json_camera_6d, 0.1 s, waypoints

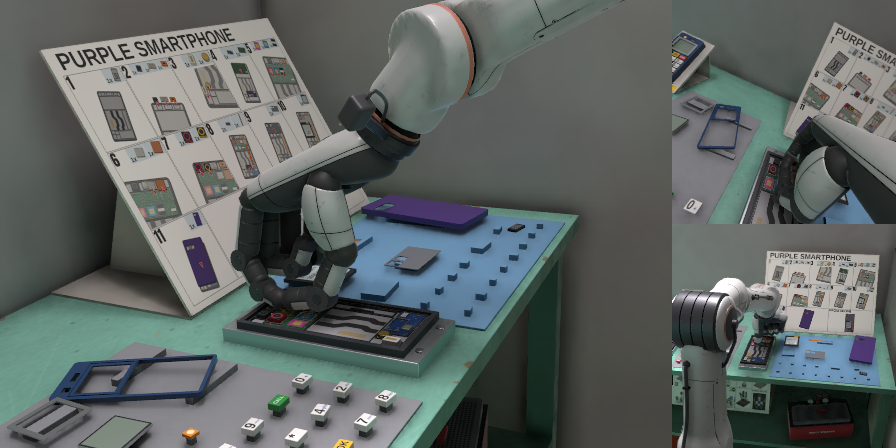R -48 87 791, -8 98 16, -83 -15 54, 0, tips 25 59 153, 27 73 155, 9 61 102, -14 57 91, -30 56 82. Base. Camera 1098, -5 -95 -30
{"arm": {"position": [-0.048, 0.087, 0.791], "rotation": [-0.554, 0.091, -0.828, -0.829, -0.151, 0.538], "gripper": 0.000, "thumb": [0.025, 0.059, 0.153], "index": [0.027, 0.073, 0.155], "middle": [0.009, 0.061, 0.102], "ring": [-0.014, 0.057, 0.091], "little": [-0.030, 0.056, 0.082]}, "base": [0.000, 0.000, 0.000]}

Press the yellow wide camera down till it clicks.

{"arm": {"position": [-0.045, 0.103, 0.794], "rotation": [-0.551, 0.100, -0.829, -0.832, -0.143, 0.536], "gripper": 0.000, "thumb": [0.028, 0.079, 0.143], "index": [0.032, 0.054, 0.143], "middle": [0.009, 0.061, 0.097], "ring": [-0.014, 0.058, 0.086], "little": [-0.029, 0.057, 0.078]}, "base": [0.000, 0.000, 0.000]}
